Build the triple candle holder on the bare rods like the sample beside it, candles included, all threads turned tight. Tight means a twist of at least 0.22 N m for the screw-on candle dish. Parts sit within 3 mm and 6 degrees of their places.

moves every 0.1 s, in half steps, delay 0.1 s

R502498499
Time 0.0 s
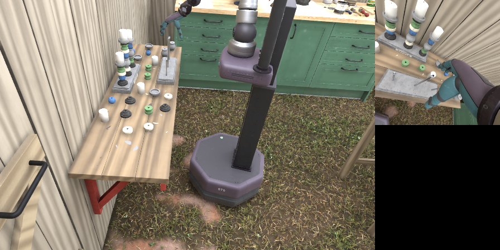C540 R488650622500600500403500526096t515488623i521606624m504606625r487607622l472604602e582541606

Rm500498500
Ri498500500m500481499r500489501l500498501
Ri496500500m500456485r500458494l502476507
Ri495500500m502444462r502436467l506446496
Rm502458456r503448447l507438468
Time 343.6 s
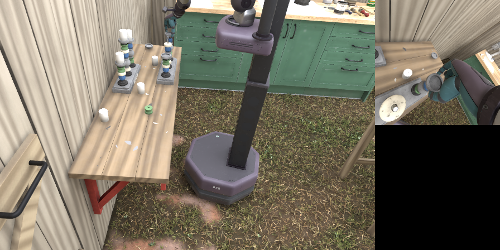C540 R484656646499600500453500588034t516512624i515578625m506545563r490543556l478541551e503535570

R504500499499638498500
R505500496499638498500e476532511
R505500496499640498500
R505500496499640498500
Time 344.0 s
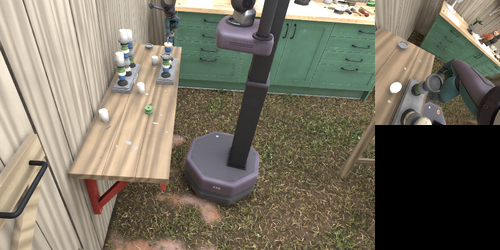C540 R485656646499600501543500590034t516512624i515578625m506545563r490543556l478541551e500539568

R503500497497640499500
R504500499497638499500
R504500499496638500500
R504500499498636501500
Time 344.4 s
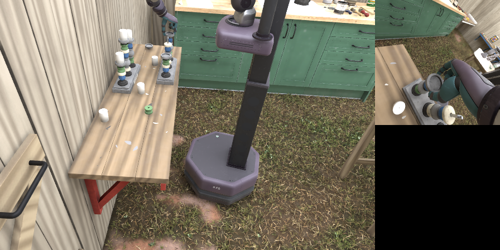C540 R485656646500600501596500529034t516512624i515578625m506545563r490543556l478541551e494549579

R503500497498634501500
R504500499498610501500t499509499i501490499
R502498499498568501500t500501500i500499500
R502498499498510501500t500498500i500502500
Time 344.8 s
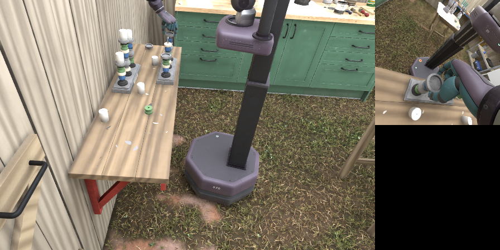C540 R485656645500600501590500457035t515511624i515578625m506545563r490543556l478541551e493554592

R502498499498450501500t501497500i500504500
R502498499500404500500t500494500i500508500m500499502r500499502l500499502
R502498499500376500500i500508500m500499506r500498504
R503496501500364500500t499498500i500504500m500499508r500496505l501498505e516454408
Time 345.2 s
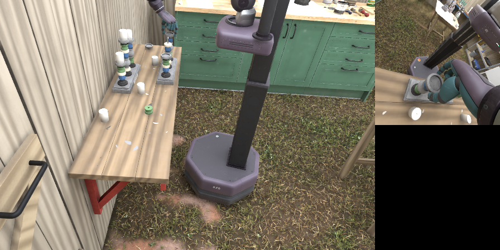C540 R485656645500600500599500484043t516507624i515585626m506544564r490543557l478541552e493551584

R503496501500358500500t500501500m500499507r500499506l501499503
R503498501500358500500m500500505r500500504
R503498501502358499500m500500503r500501503l500500502
R503498501502358499500m500501502r500500502
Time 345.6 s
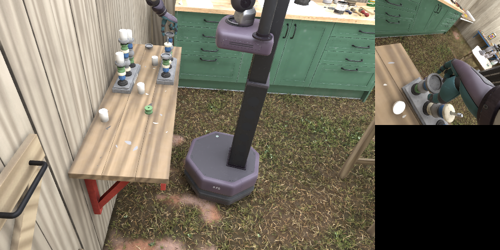C540 R485656645500600499585501553044t515506624i515587626m506543572r490541563l479539556e497544573

R503498501502358499500r500500502
R503498501500358500500m500500501r500500502l500500502
R502498499500358500500
R501498497501358502500e506488521
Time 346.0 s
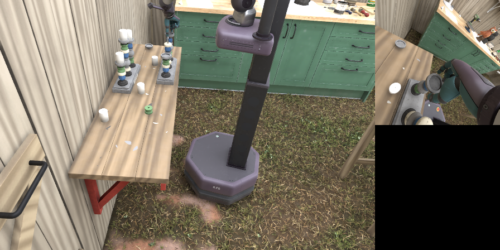C540 R485656646501600500507500600044t515507624i515587626m506544574r490541565l478539558e503535567

R503500497501358502500l501500501e493504539
R503500497499360503500
R505500496498360501500e482520586
R506498498498360501500
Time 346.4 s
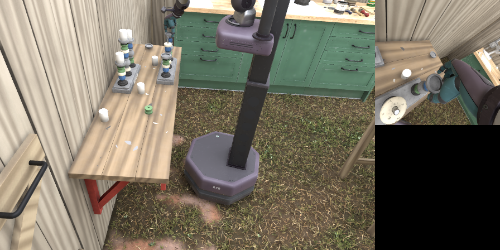C540 R484656646501600500431500572044t515507624i515587626m506543574r490541566l479539559e502536576

R506498498498358501500e482532603
R506498498498358501500
R508500499498358501500
R508500499498360501500e487550578
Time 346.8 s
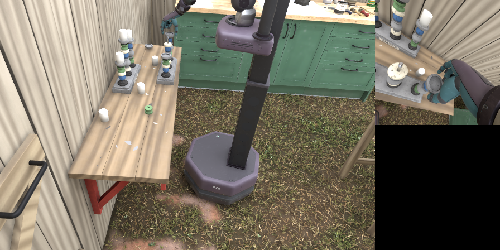C540 R484656645501600501400501508044t515507624i515587626m506543574r490541566l479539559e500540589

R509498501498360501500e486556563
R506498500497360499500
R506498500497358499500
R506500500497358499500
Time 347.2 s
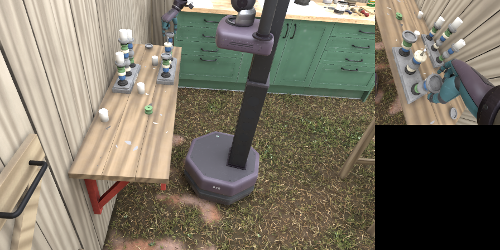C540 R484656645500600501427501431044t515507624i515587626m506543574r490541566l479539559e497548600

R506500500497360499500
R504500500499364498500
R502498499500368500500
R502498499500390500500t499504500i500496500
